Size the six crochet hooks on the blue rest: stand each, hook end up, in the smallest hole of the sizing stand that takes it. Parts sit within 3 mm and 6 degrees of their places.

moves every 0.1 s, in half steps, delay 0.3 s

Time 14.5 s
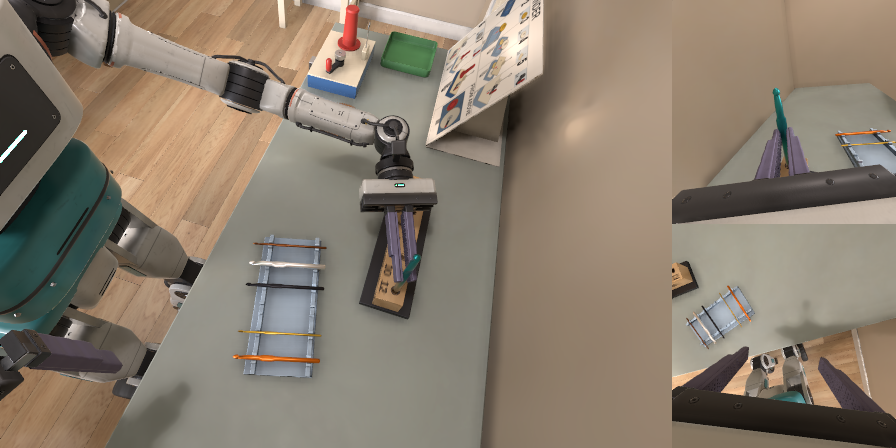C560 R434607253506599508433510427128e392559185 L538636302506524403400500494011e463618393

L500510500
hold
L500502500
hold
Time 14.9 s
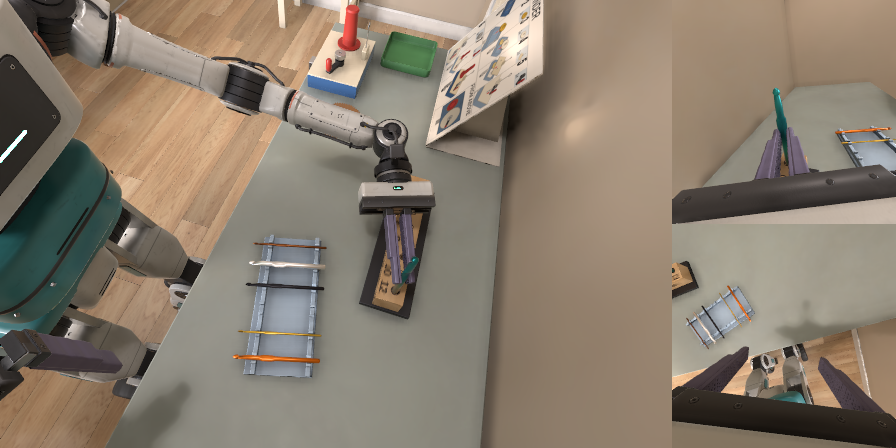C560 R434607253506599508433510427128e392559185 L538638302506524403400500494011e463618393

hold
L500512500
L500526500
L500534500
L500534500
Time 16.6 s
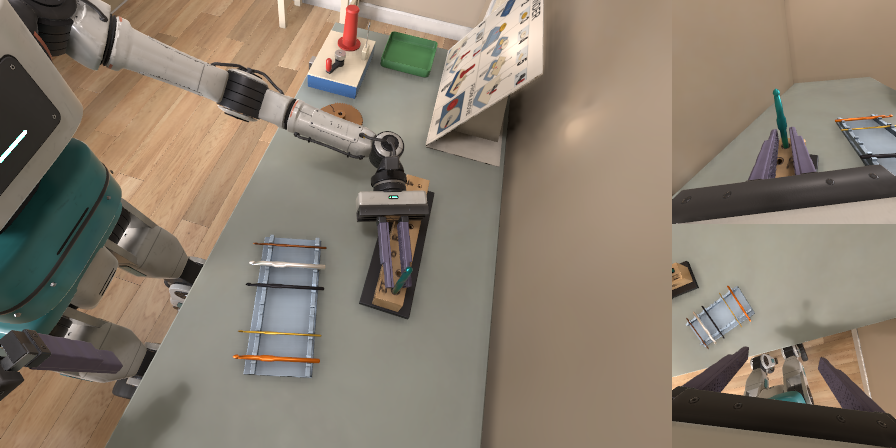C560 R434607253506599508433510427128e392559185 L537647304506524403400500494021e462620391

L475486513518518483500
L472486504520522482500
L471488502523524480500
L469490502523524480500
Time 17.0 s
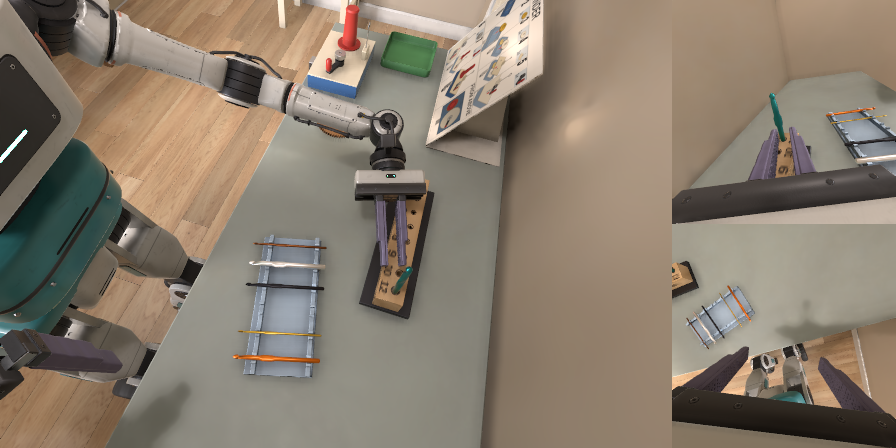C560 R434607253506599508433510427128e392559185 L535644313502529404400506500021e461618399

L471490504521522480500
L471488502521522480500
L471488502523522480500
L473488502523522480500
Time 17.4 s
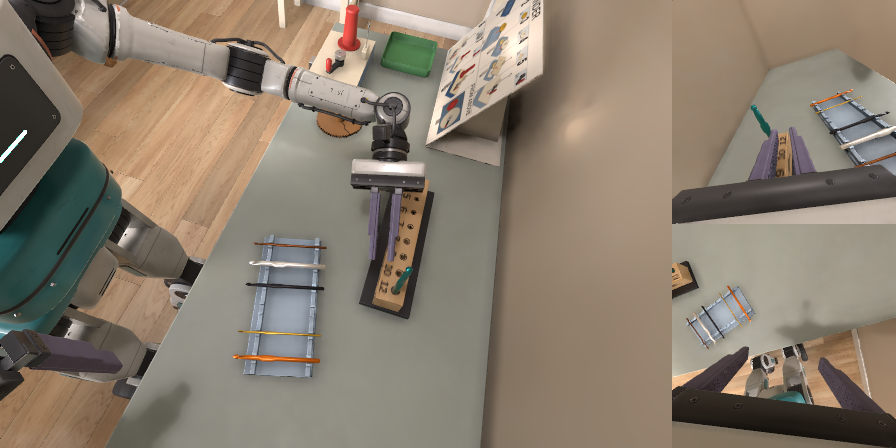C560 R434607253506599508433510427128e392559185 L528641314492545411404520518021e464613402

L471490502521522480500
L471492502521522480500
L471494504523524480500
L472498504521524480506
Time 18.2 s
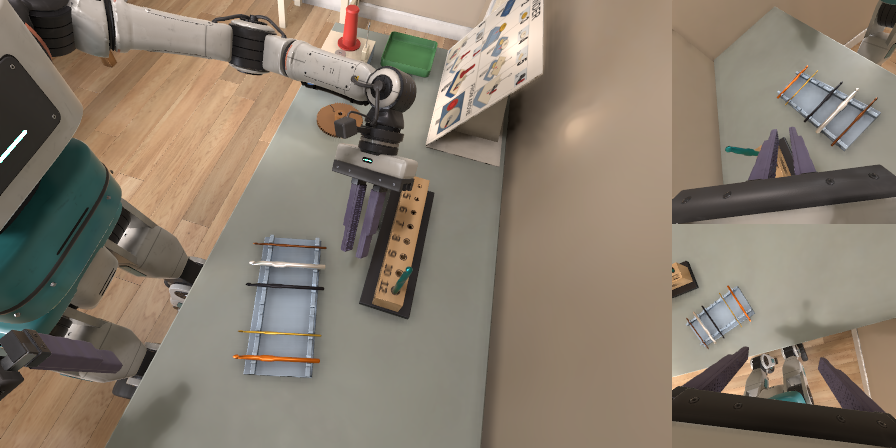C560 R434607253506599508433510427128e392559185 L516637315485574434426535557021e468603404

L471516502521522480500
L473516502521522480500
L472514504523522480500
L471514504523522480500
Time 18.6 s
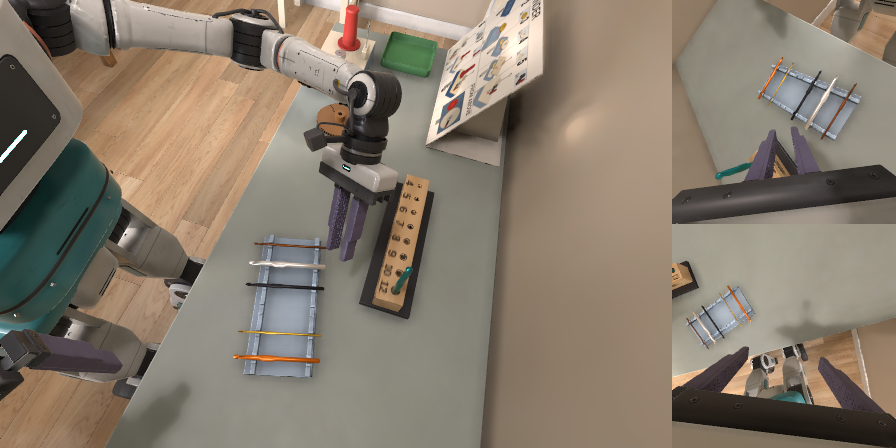C560 R434607253506599508433510427128e392559185 L510640316488586450442535574027e468601404

L471514504520522482500
L472514504520522482500
L472514504523522480500
L471514502523522480500
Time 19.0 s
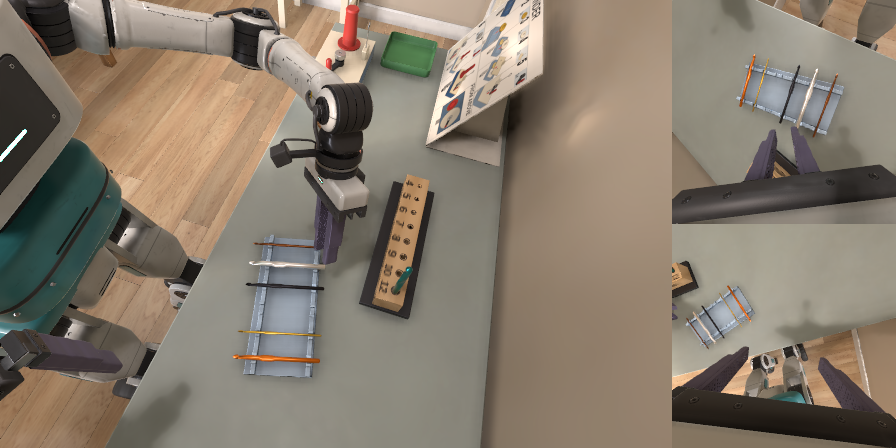C560 R434607253506599508433510427128e392559185 L503644317495594466461529587027e470599403

L471514502521522480500
L473514502521522480500
L472514504521522480500
L475516503520520482500
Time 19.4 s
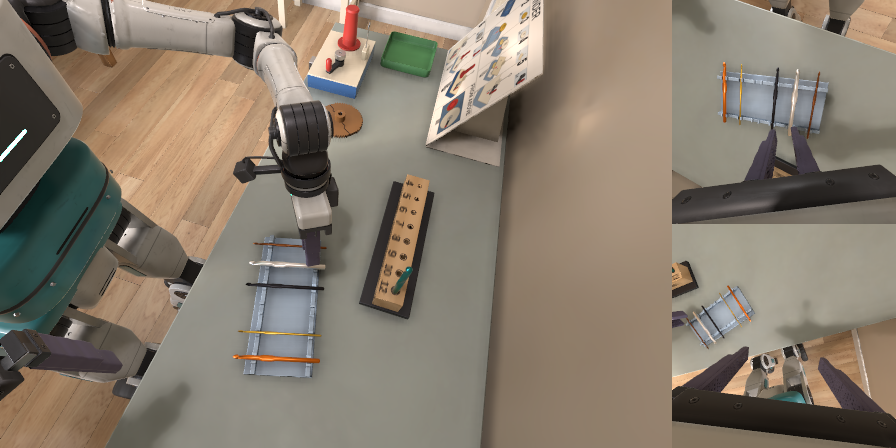C560 R434607253506599508433510427128e392559185 L497647318506598482481519596027e471597400

L481520502517516485500
L485522501512512490500
L492518500505506495500
L496514501
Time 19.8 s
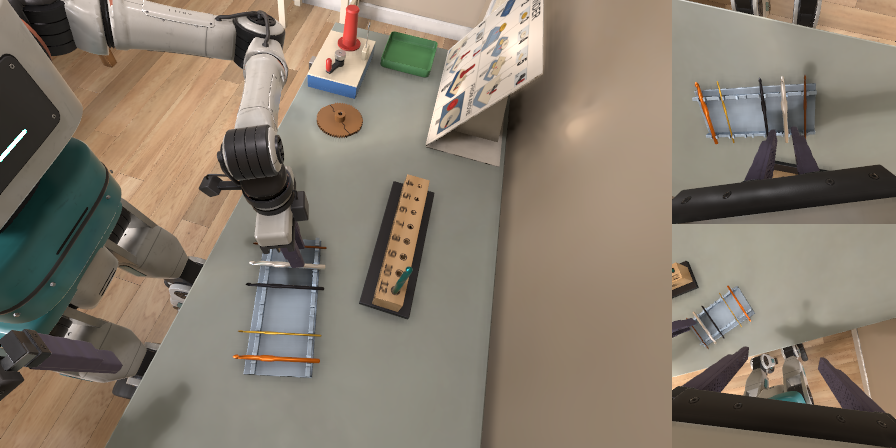C560 R434607253506599508433510427128e392559185 L491650319519598495499506600027e472597396

hold
L500502500
hold
hold
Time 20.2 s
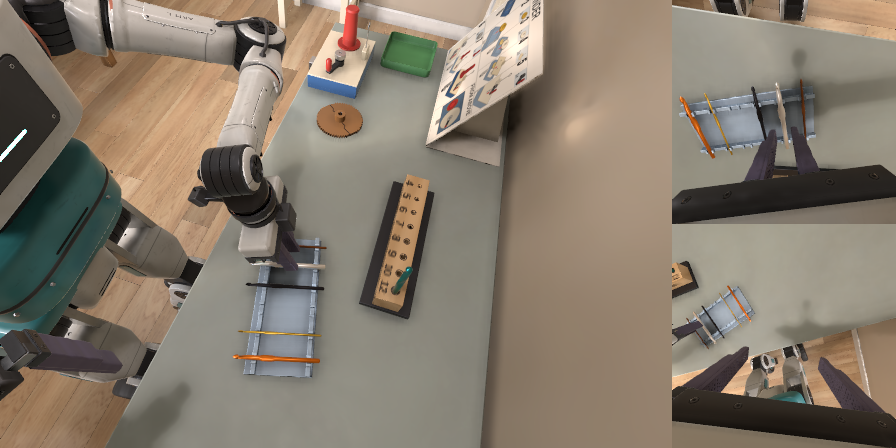C560 R434607253506599508433510427128e392559185 L489654319524597499504500600027e472598394

L500520500
L500540500500502500500
L500542500
L500532500500500500500
L500522500
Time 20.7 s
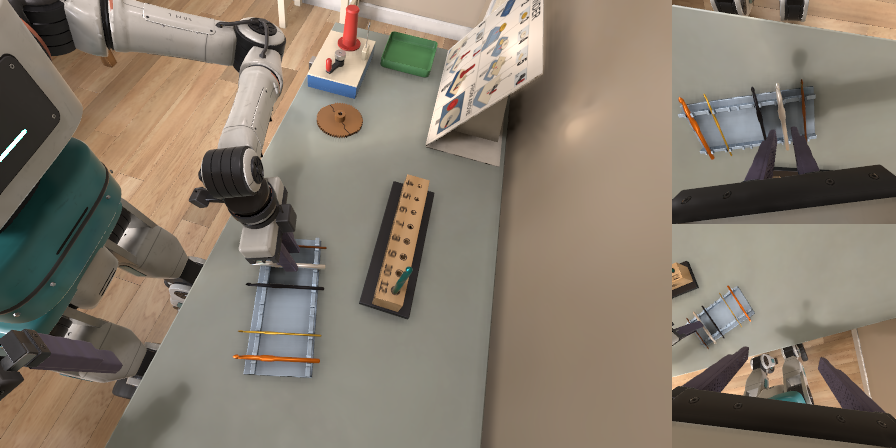C560 R434607253506599508433510427128e392559185 L489656319524597499504500600027e472599395

L500512500
L500504500
hold
L500500500500500500473
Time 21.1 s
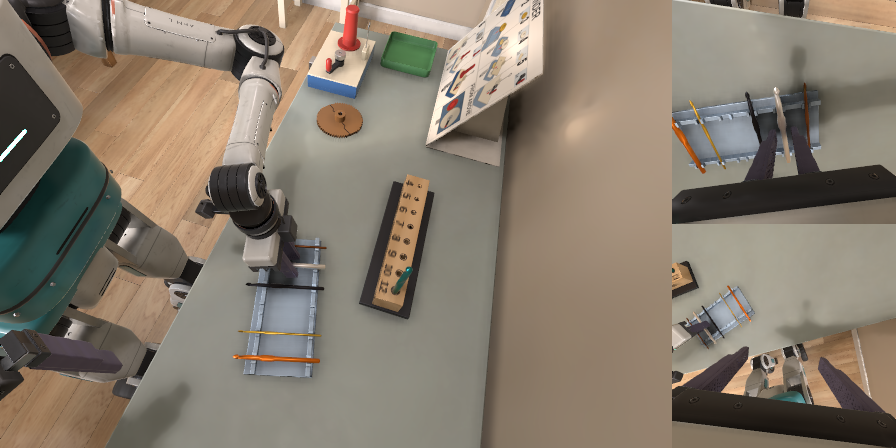C560 R434607253506599508433510427128e392559185 L489663319524597499505500600027e471602395

hold
hold
hold
hold
hold
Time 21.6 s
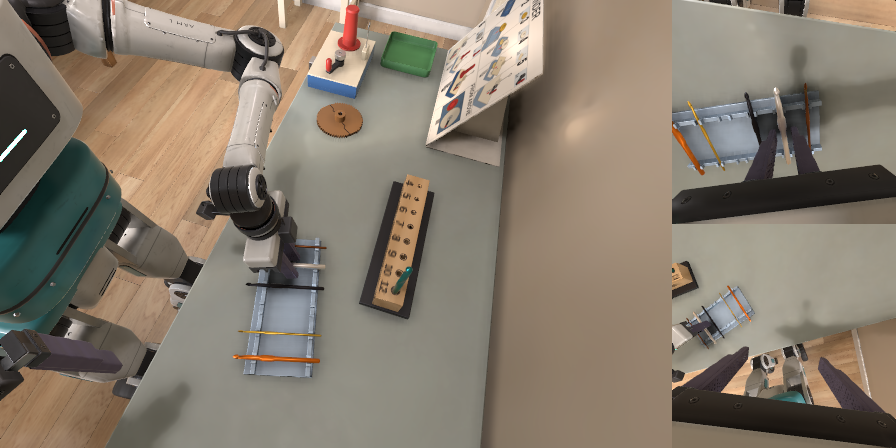C560 R434607253506599508433510427128e392559185 L489664319524597499505500600027e471602395

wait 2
L500488500
L502474500
L506462499495496503500
L511456498492490509500
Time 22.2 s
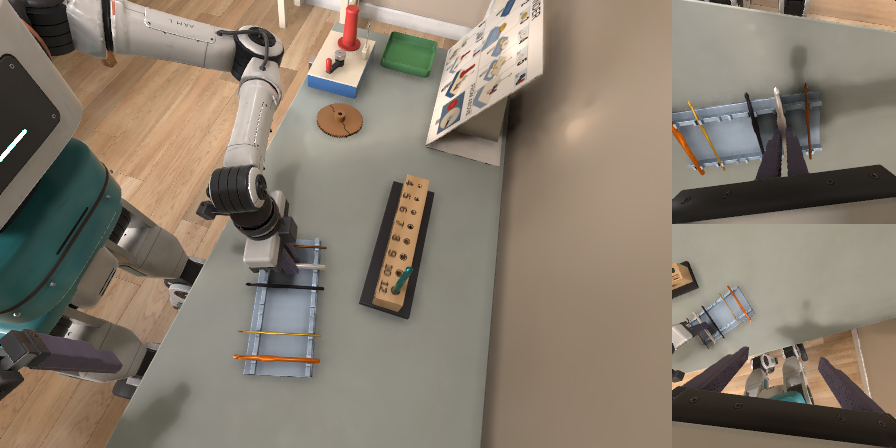C560 R434607253506599508433510427128e392559185 L489663319524597499505500600009e471602395

L519456496487484514500
L526460495482482517500
L529464496480480518500
L529466496477478520500
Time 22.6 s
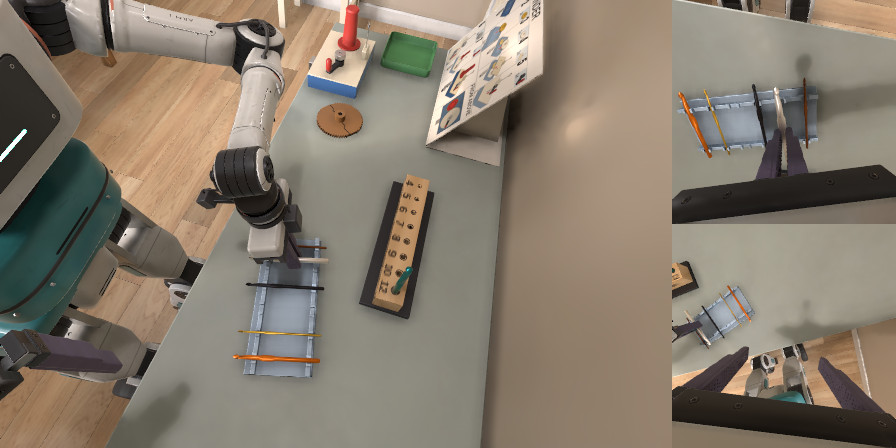C560 R434607253506599508433510427128e392559185 L491655319520598496500505600009e472599396

L530466494477476520500
L530466494477478520500
L530466494478478518500
L530468494478478518500
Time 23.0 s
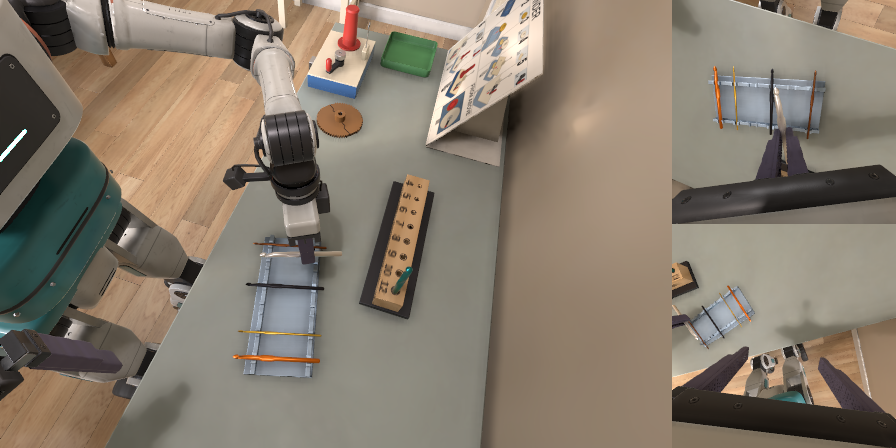C560 R434607253506599508433510427128e392559185 L497647318507598482482519597009e471598399

L530470494479478520500
L530474494479478520500
L530482494478476518500
L529490496478476518500
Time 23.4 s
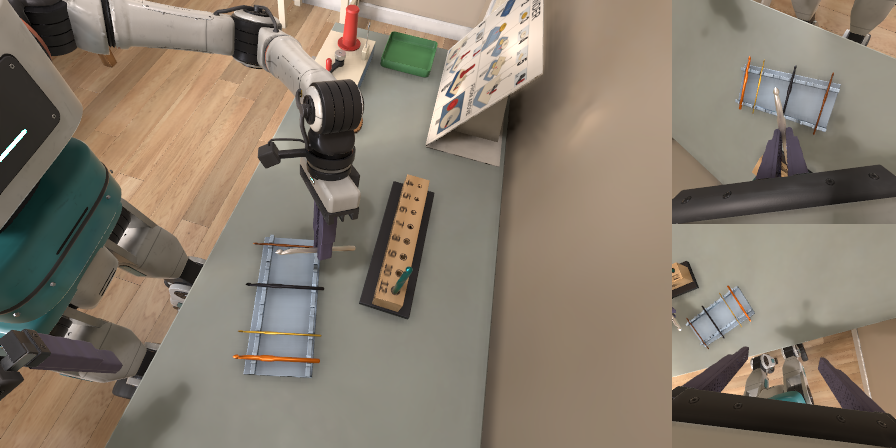C560 R434607253506599508433510427128e392559185 L504640316497594467463530588009e471597401

R500500500 L529494496477478520500
L529494496477478520500
L530496494478478518500
L530494494480478518500
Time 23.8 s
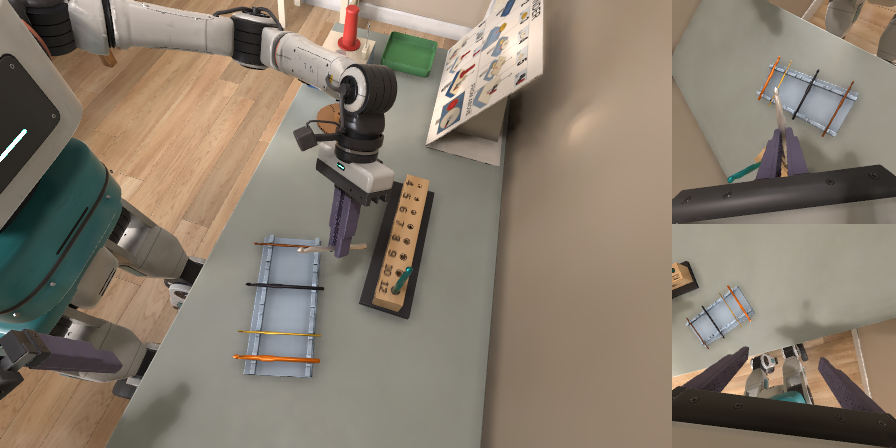C560 R434607253506599508433510427128e392559185 L510636315490586451443536574009e470599402

L529494496479478520500
L529494496477476520500
L529494496478476518500
L529494496478478518500
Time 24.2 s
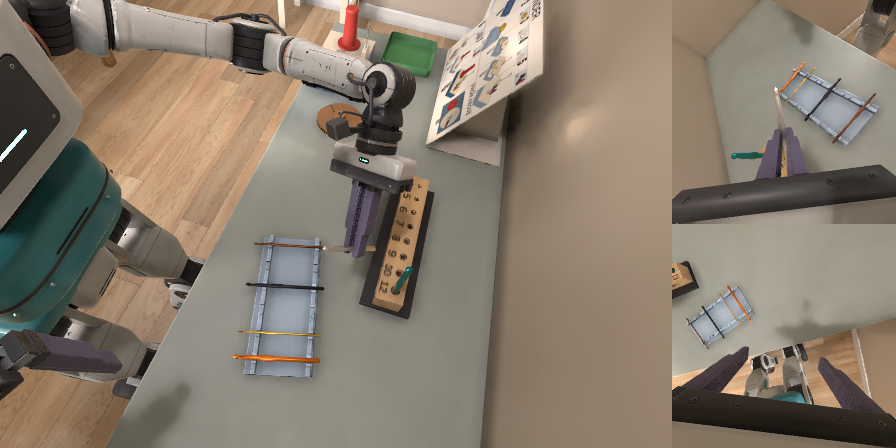C560 R434607253506599508433510427128e392559185 L517635314487576436427536557009e469602403

L530494494477478520500
L532496495479478520500
L531494497479478520500
L529494496477476520500
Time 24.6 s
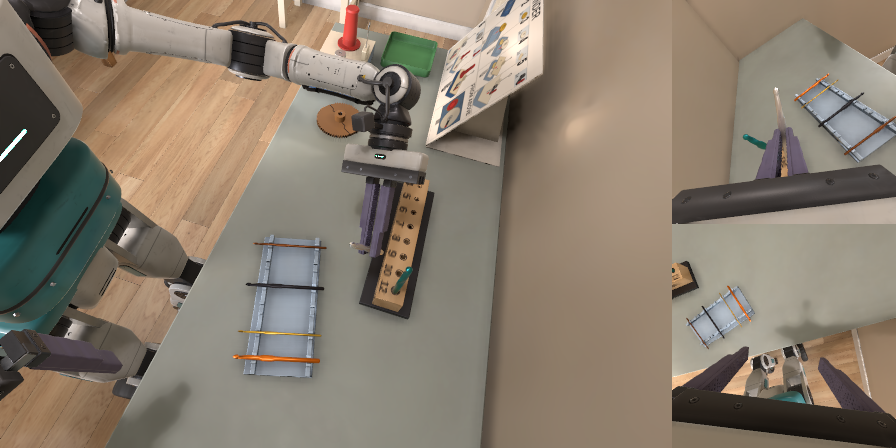C560 R434607253506599508433510427128e392559185 L523633313489562422413532538009e467606403

L529494496478476518500
L531494497478478518500
L532494495477478520500
L531494497479478520500
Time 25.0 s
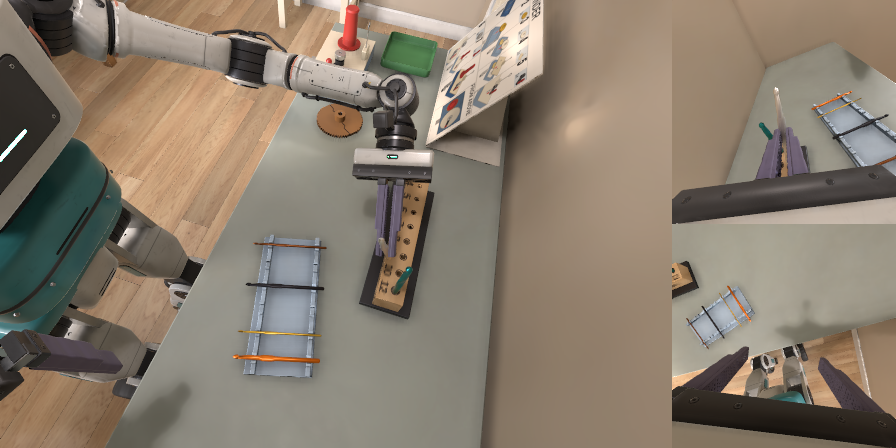C560 R434607253506599508433510427128e392559185 L530632312495547412404522517009e466609402

L529496498480478518500
L525500497482480517500
L519506498487486512500
L513514499492492507500
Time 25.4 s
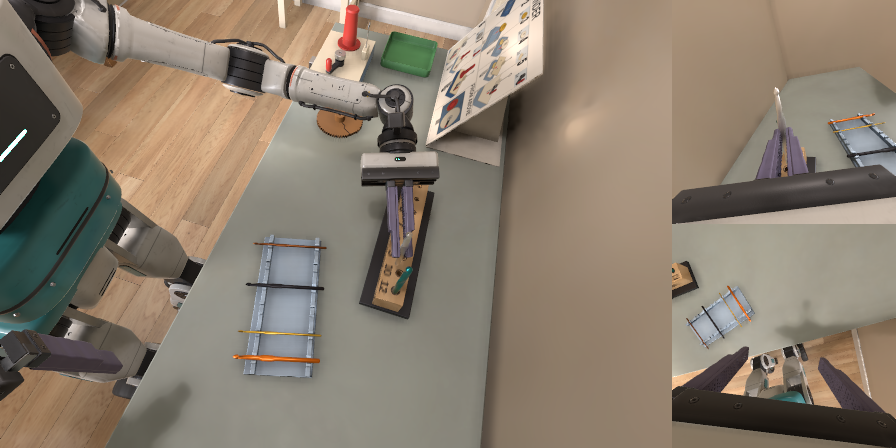C560 R434607253506599508433510427128e392559185 L537631311504532405400509498009e464613400

L504520499495496503500
L500522500
L500516500
L500510500
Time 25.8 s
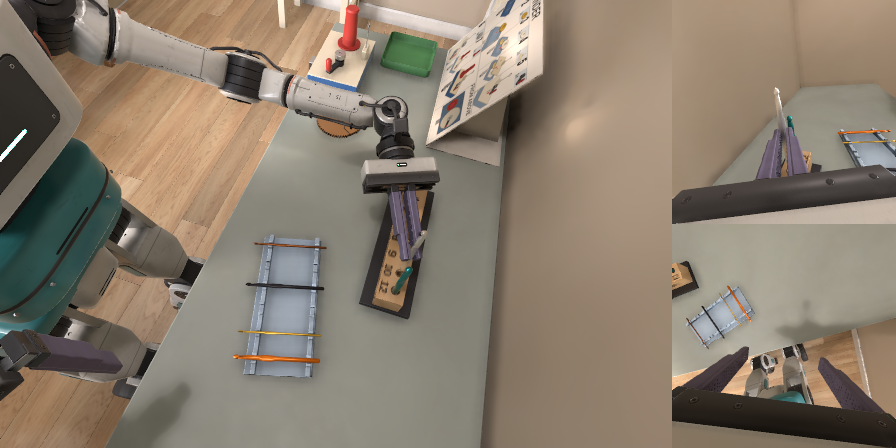C560 R434607253506599508433510427128e392559185 L541633310511525404401500489009e462617399

hold
hold
hold
L502504500
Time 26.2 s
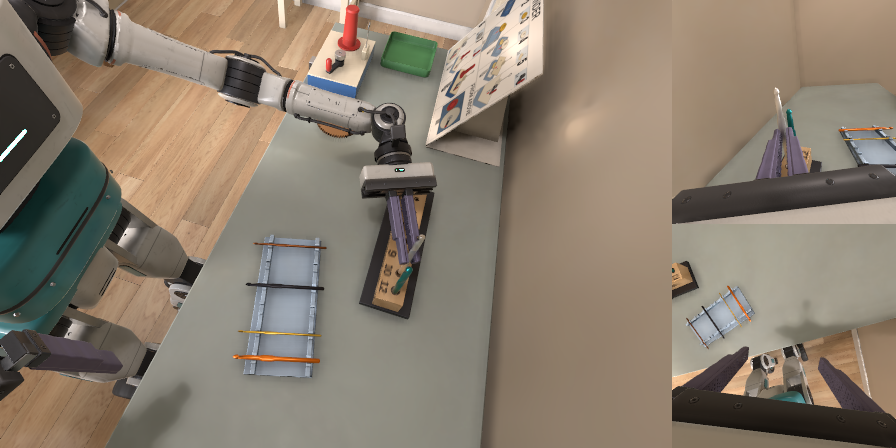C560 R434607253506599508433510427128e392559185 L541636310511524404401500488009e461618398

L502506502
L502508502
L502510502
L500510500
L500508500
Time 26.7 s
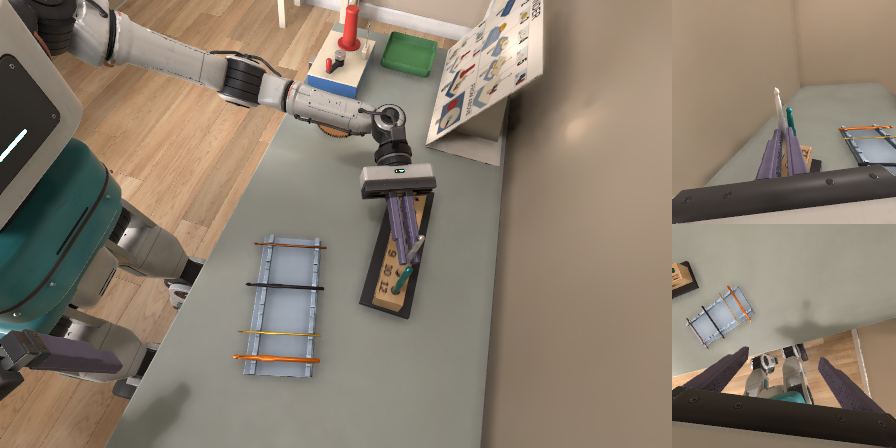C560 R434607253506599508433510427128e392559185 L541637311511524404401500489009e461618398

L500506500
hold
hold
L502500500
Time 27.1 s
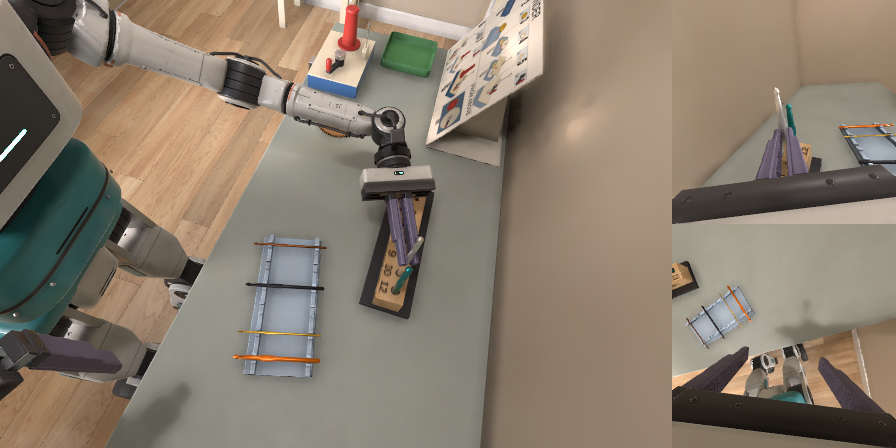C560 R434607253506599508433510427128e392559185 L541638311511524403401500489009e461619397

L503496503
L503498503
L502506500
hold
hold
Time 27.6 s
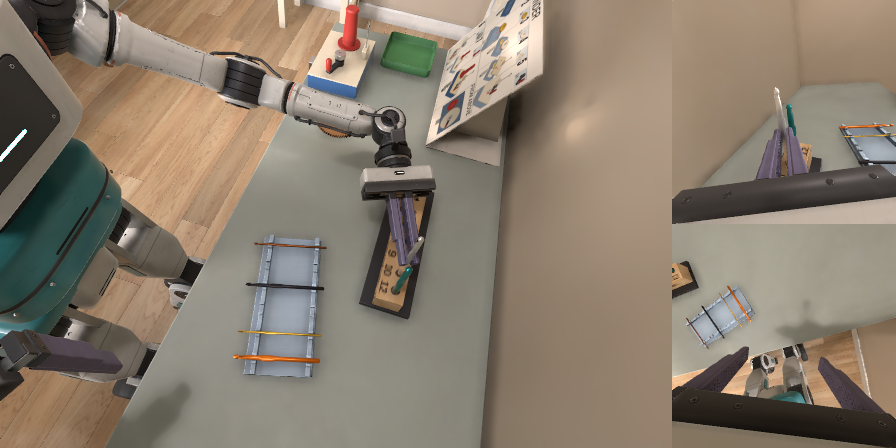C560 R434607253506599508433510427128e392559185 L541638311511524404401500489009e462618397

hold
L504502501
L506498501
L506500501
L503506503
L502508500
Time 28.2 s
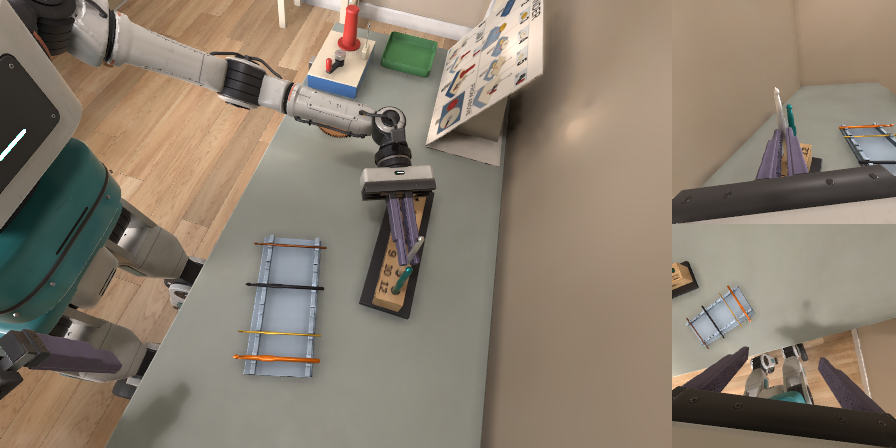C560 R434607253506599508433510427128e392559185 L541638311511524403401500489009e462618397

hold
hold
L503502503
L505498503
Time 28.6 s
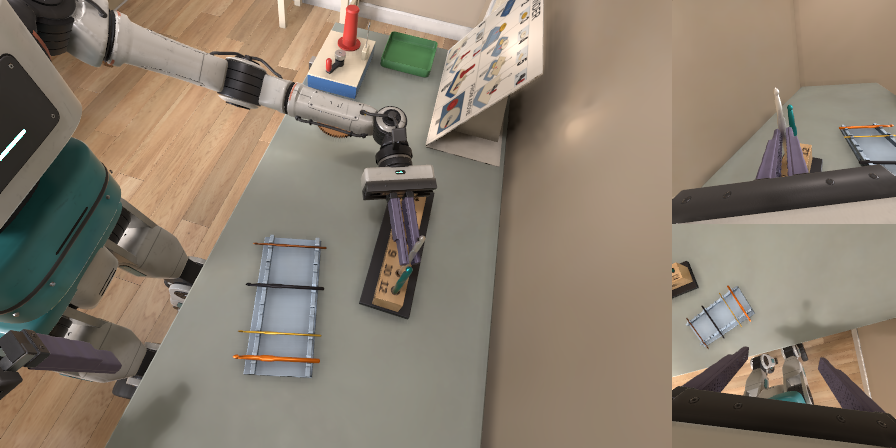C560 R434607253506599508433510427128e392559185 L541638311511523403401500489009e462618397

L505502503
L503508503
L500510500
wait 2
L498504500
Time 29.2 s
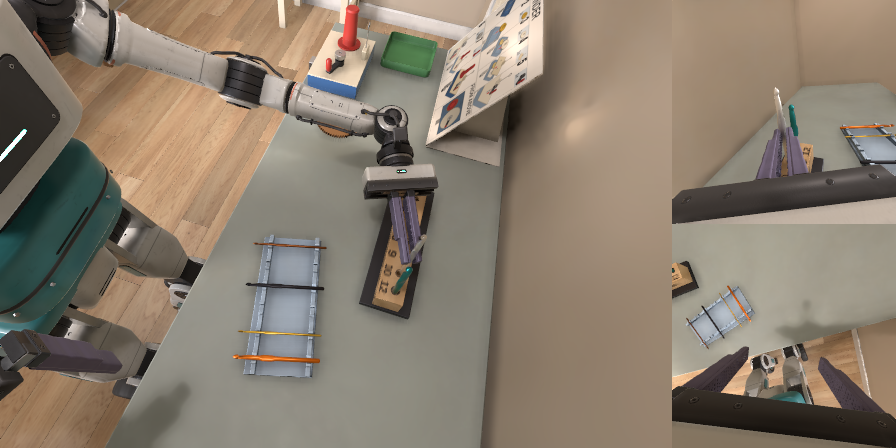C560 R434607253506599508433510427128e392559185 L542638311511523403401500489009e462618397

L497500497
L497504497
L496510499
L498510500
hold
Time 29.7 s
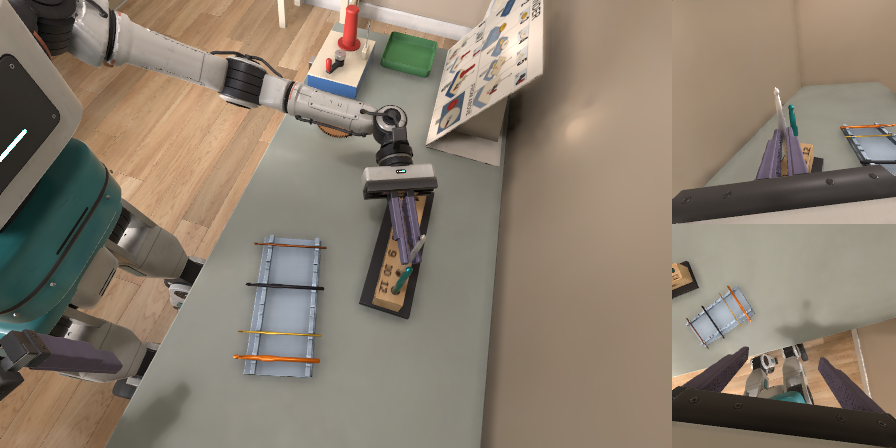C560 R434607253506599508433510427128e392559185 L542638311511524404401500488009e462618397

hold
L497504497
L495496497
L495488497
L498482500
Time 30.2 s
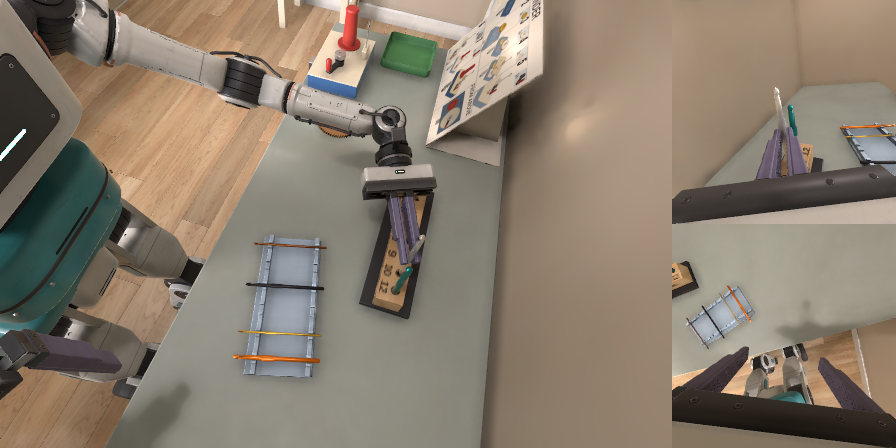C560 R434607253506599508433510427128e392559185 L542638311512523403401500488009e462618397

L500490500
hold
L500498498
hold
